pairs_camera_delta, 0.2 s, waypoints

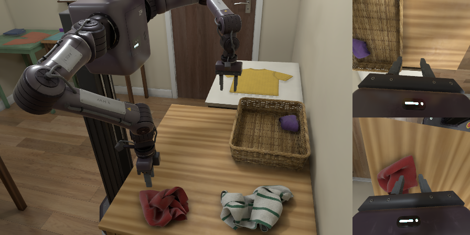R -93 219 1020, 8 83 55, 8 -55 83, 39. L 236 -134 1293, 8 84 54, -95 -10 30, 50. Base. Camera 820, -8 -84 -54

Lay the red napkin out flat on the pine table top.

R: position x=+4 y=+22 z=+17 rotation rx=-0.2 ry=-3.0 rz=-1.9 | L: position x=+0 y=+0 z=+0 | base forward=+0 left=+0 turn_left=+0.0
